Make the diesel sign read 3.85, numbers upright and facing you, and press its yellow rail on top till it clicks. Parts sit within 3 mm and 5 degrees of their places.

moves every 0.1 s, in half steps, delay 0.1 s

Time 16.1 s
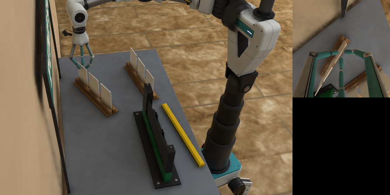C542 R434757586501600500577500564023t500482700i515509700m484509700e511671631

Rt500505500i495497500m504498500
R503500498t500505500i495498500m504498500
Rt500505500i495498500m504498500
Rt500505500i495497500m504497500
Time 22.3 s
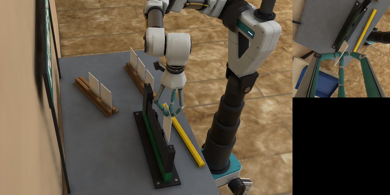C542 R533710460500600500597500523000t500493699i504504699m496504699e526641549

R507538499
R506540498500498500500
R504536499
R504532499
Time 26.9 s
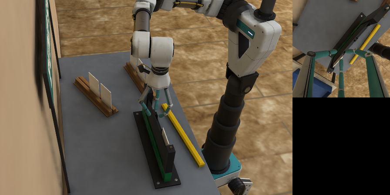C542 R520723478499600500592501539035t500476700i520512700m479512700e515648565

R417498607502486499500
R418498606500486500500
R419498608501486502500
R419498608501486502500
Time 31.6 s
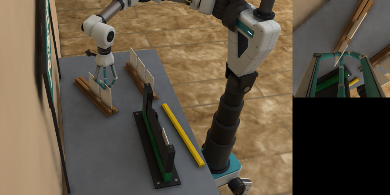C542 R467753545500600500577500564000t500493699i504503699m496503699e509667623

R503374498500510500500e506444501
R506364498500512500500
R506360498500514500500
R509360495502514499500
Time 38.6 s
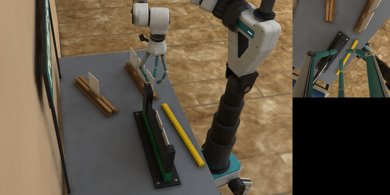C542 R521724529499600499595501533035t500476700i521512700m479512700e510645614

R482498632502494499500e538524638
R481498630503494500500e546526635
R481498630503494500500e554534636
R481498630503494500500e564536635
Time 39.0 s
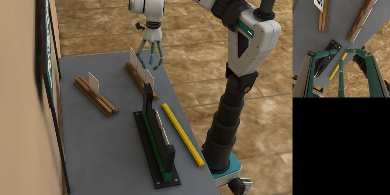C542 R517724552500600499593501536035t500476700i521512700m479512700e517648638

R482498632502494499500e574540628
R482498632502494499500e581542622
R482498632
R482506629503494500500
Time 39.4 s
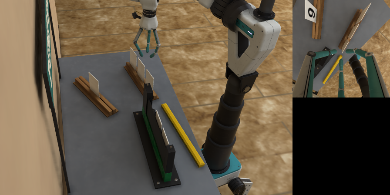C542 R514724576500600499592500539035t500476700i521512700m479512700e529655660

R482518622503494500500
R487540602
R490566571
R497586541501498502500
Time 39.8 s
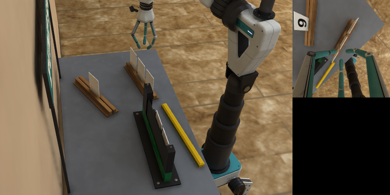C542 R511728596500600499591500542035t500476700i521512700m479512700e544663676

R498596517
R501588504
R504568499
R504544499
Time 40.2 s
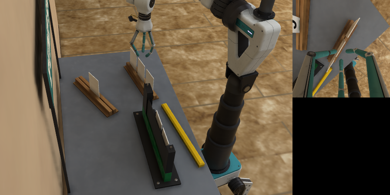C542 R510744600500600500590500543035t500476700i521512700m479512700e548668679

hold
R503506498
hold
hold
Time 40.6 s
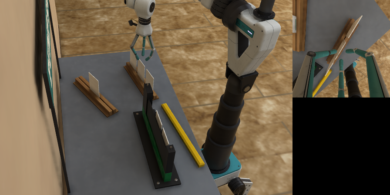C542 R510748600500600500590500543035t500476700i521512700m479512700e548669680

hold
R503510498
R503524498t500504500i497499500m503498500
R502540499t500506500i495497500m505497500
R502548499500502500500t500506500
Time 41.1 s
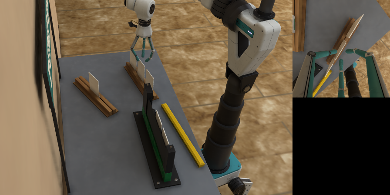C542 R510751600500600500590500543032t500478700i520511700m480511700e548669679

R500544497t500506500i495497500m505497500
R499536496t500506500i495497500m505497500
R500520497t500506500i495497500m505497500
R502510499t500506500i495497500m505497500
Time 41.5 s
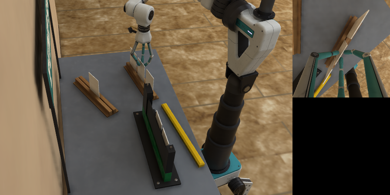C542 R510759599500600500591500542017t500486700i513508700m487507700e546670678

Rt500506500i495497500m505497500
Rt500506500i495497500m505497500
Rt500502500i495497500m505497500
Rt500500499i500500499m505497499
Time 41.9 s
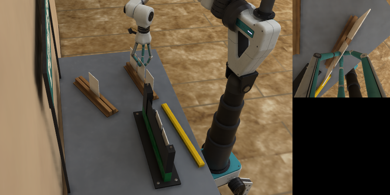C542 R509760599500600500591500542006t500491700i509505700m491505700e546671678

Rm506496499
Rt500510497i492495497m507495497
Rt500517494i484490493m512491493
Rt500521492i479487490m517488490
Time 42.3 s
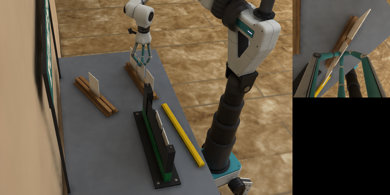C542 R509760599500600500591500542001t500492700i506504699m496504700e546671678

Ri481487491m518487490
Rt500518493m517486491
Rt500517493i482486491
R503494498i483486491
R503480498
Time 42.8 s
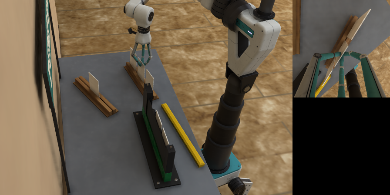C542 R509760599500600500591500542000t500493699i504504699m496504699e546671678

R503462498
R502438499
R502418499
R502396499500502500500i483485491m516485491
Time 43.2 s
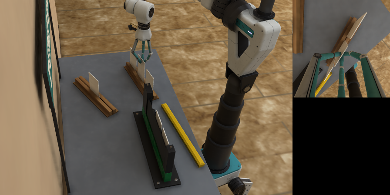C542 R509753599500600500591500542000t500493699i504504699m496504699e547670679

R503378498500504500500
R503366498502506499500e504474502
R504362499502506499500e498468494
R503360498502506499500
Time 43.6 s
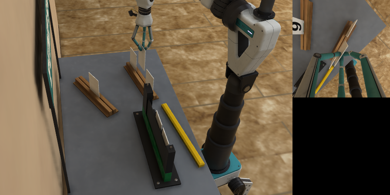C542 R509732599500600500592500540000t500493699i504504699m496503699e548667679

R505362496502506499500
R505366481502506499500i484485491m515484491
R509378460500506500500
R515414422500506500500
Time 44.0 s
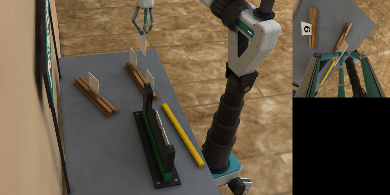C542 R509709598500600500593500536000t500493699i504503698m496503699e545661677

R519452393500506500500e441444432
R522480370502506499500e432444418
R521492363500506500500e435446409
R526496362500506500500e438454406
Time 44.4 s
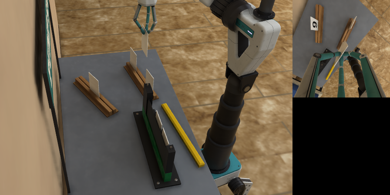C542 R512700580500600500594500533000t500493699i504503698m496503699e534650665

R525498365t500518493i485484491e443458400
R525498365498506501500e448462393
R524498363498506501500e453466386
R524498363497506500500e460470386
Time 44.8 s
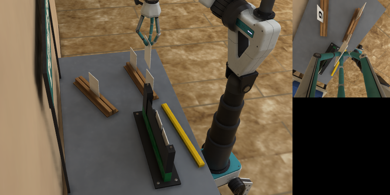C542 R515700556500600501595500530000t500493699i504503698m496503699e522641645

R524498363497506500500m514485491e468472382
R524498363e474476380
R524498366498506501500e480480378
R524498366e487482378
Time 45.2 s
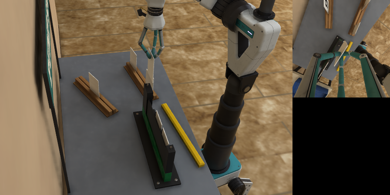C542 R519700532500600501596500527000t500492699i504503698m496503699e516635623

R523502372498506501500i486484491m513485492
R519520398
R515538432
R508548465
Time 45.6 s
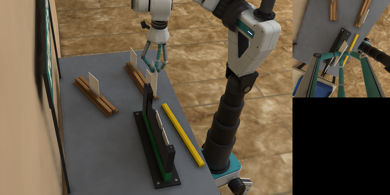C542 R522702512500600501597500524000t500492699i504502698m496502699e514633601

R504542486
R503528498
hold
Rm512484492
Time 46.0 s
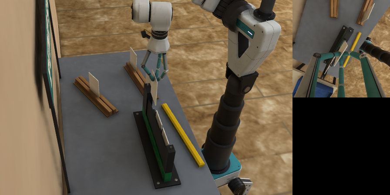C542 R522709509500600500597500523000t500492699i504502698m496502699e512636597

hold
hold
R504510499
R506522501i487484492m512485493
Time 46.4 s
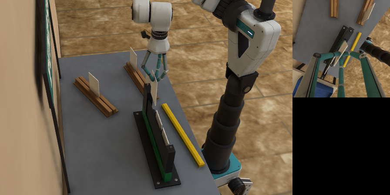C542 R522710509500600500597500524000t500492699i504502698m496502699e512636597

R507536499500498503500
R507540499
R507538499500498503500
R504534499
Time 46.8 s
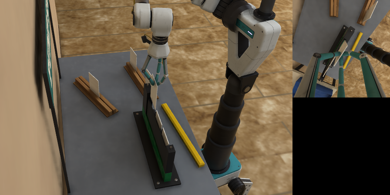C542 R522716509499600500597501524000t500492699i504502698m496502699e511638597

R504532499
R504534499
R502542499
R502554499
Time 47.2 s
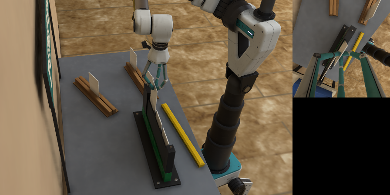C542 R523722509498600500597502525000t500492699i504502698m496502699e511641597

R503566498e492528496
R504576499
R504576499
R503574500
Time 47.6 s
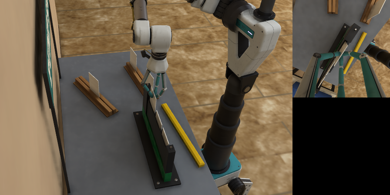C542 R523734509499600500597501525000t500492699i504502698m496502699e509646595

R503558500
R503542500
R504520499
hold
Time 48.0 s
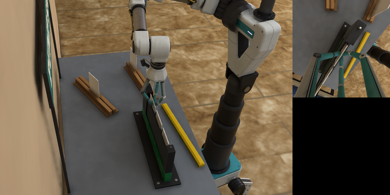C542 R523744509499600500597501525000t500492699i504502698m496502699e508651594

hold
R502500499
hold
Rt500514495i490489494m509489494
Rt500505498i497496498m503496498
Rt500499500i501500500m499500500
Rt500499500i501501500m499501500
Rt500499500i502501500m498501500
hold
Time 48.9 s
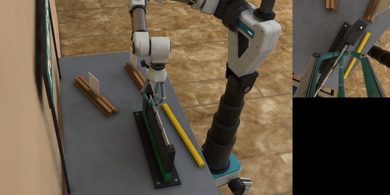C542 R522745509498600500597502525003t500490700i506504699m494503699e508652594

R503496498t500498500i502500500m498501500
R503482498t500493499i507503500m492504500
R503464498500498500500t500493500i507504501
R504434499500496500500t500497500
R510412500500494500500t500499501i504503501m497502501
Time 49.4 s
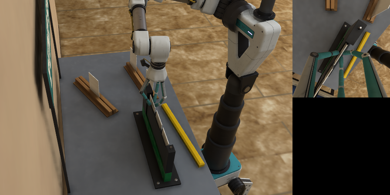C542 R522743509499600500597502525013t500485699i510505698m489506699e508651594

R536406500500492500500t500494500i507504500m493504500
R567418498502490499500t500488500i511507500m489507500e513454494
R599452496502488499500t500484500i514508500m486509500e514460479
R620484494502490499500t500486500i513507500m487508500e509476467
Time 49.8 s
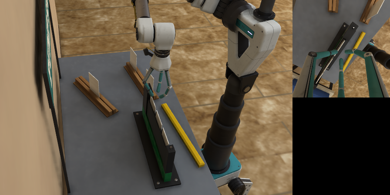C542 R527728509499600499596501529033t500477700i520511699m480511699e510644595

R627516496502490499500e506494457
R626536497502490499500m496502500e505504448
R610562497500492497500i501501500
R590584497500494497500
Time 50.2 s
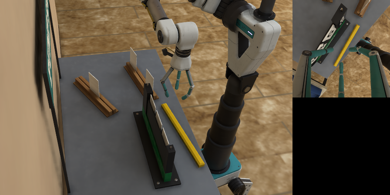C542 R548728508499600500594501535061t500463700i532518699m468519699e512640587

R560608498
R536620500
R516628500
R508628501e495568471
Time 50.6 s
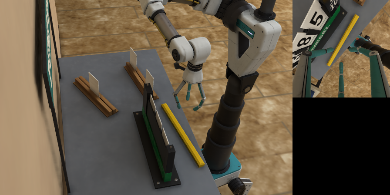C542 R560746508500600500593500538062t500463700i532519699m468519699e511648577

R504622499e496568475
R504608499
R503584500
R503558500
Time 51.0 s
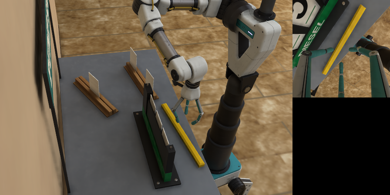C542 R560767508500600500593499538062t500463700i532519699m468519699e510660572

R502532499
hold
hold
hold
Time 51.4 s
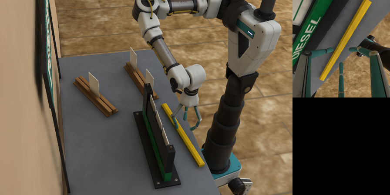C542 R560775508500600500593500538062t500463700i532519699m468519699e510665571

hold
R503512500
R502530499
R502546499
R502552499
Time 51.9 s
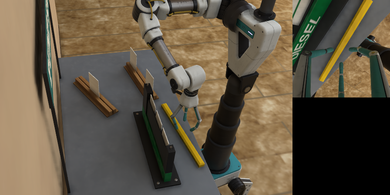C542 R560777508500600500593500538062t500463700i532519699m468519699e510666571

R500546497
R500536497
R498522497
R500512497t500503500i498499500m502499500
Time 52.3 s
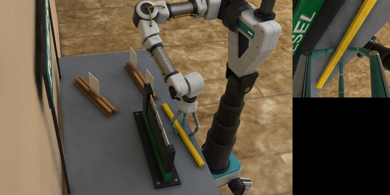C542 R560786508500600500593500538062t500463700i532519699m468519699e511672569

R502504499t500509500i493496500m507496500
R503502500t500513500i490494500m510494500
Rt500513500i490494500m510494500
Rt500506500i490495500m510494500
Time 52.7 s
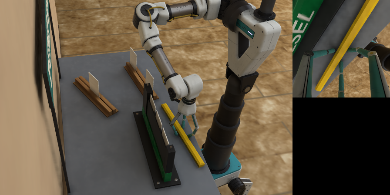C542 R560787508500600500593500538047t500471700i526515699m473515699e511673569

Rt500499500i501500500m504497500
Rt500499499i502500500m505497500
Rt500512497i490493497m510493497
Rt500529491i467481487m530482487
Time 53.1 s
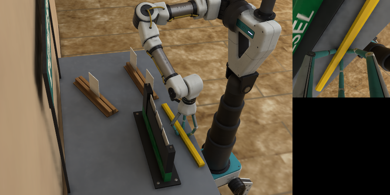C542 R560787508500600500593500538038t500473700i523513700m480512700e511673569

Rt500543482i451472474m546472473
Rt500546479i456470473m545469471
R503498498t500540483i477472484m525472483
R503496498t500532488i478477486m522477486
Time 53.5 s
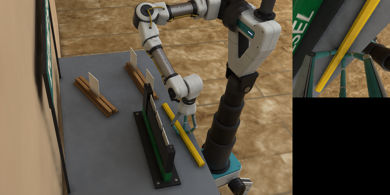C542 R560788508500600500593500538019t500478699i504512695m496512695e511673569

R503482498t500530489i480479488m520479488
R502464499t500529490i482480489m518480489e500470503
R503444500t500527490i484481490m516481490e496458511
R503426500500502500500t500527491i485481491m515481491
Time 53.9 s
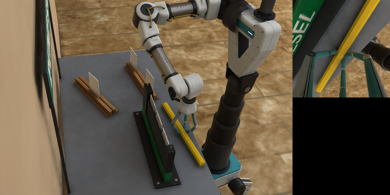C542 R560785508500600500593500538019t500478699i504512695m496512695e511672569

R503402500500504500500t500526491i485482491m515482491
R502380499500506500500
R504366499500506500500
R503362498501506502500
